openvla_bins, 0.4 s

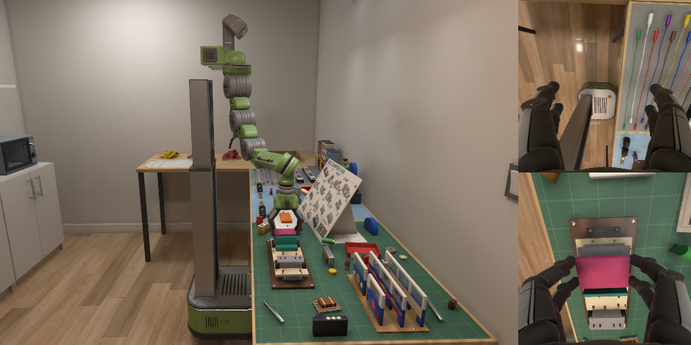R 99 219 1306, -1 97 24, 100 0 2, 75, tips 18 -49 147, 18 43 147, -18 44 147, -18 -47 147. L -133 -185 2444, 0 97 23, 100 -1 3, 126, tips 18 74 147, 18 -74 147, -18 -74 147, -18 74 147. Base. Camera 1407, 0 -97 -24

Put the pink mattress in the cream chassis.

129 137 130 128 128 126 122 128 128 128 128 128 128 128 128 128 128 128 128 128 128 128 128 128 128 255 128 128 128 128 128 128 128 128 128 128 128 128 128 128 128
